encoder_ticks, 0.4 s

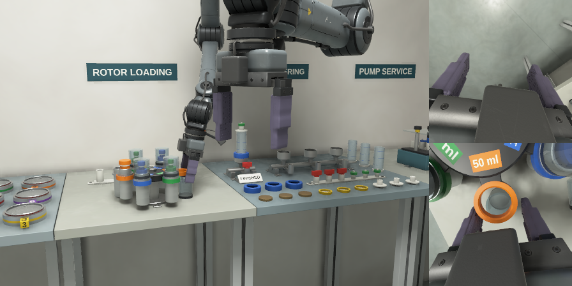R joints -33 26 -33 92 15 -46 59, 140 -249 69, 18 -10 -98, -48 -88 0, 63. L joints 13 2 4 87 6 -100 -10, 505 294 301, 0 0 -100, 0 -100 0, 94. Torso joints 757. Base. Camera 957 655 394, -71 -68 -18, -69 72 0
1675,2345,1672,3094,2220,1524,2716,63,2194,2071,2091,3040,2120,908,1930,94,757,0,0,2048

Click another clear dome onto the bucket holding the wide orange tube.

1702,2323,1679,3029,2193,1561,2724,34,2194,2071,2091,3040,2120,908,1930,94,757,0,0,2048
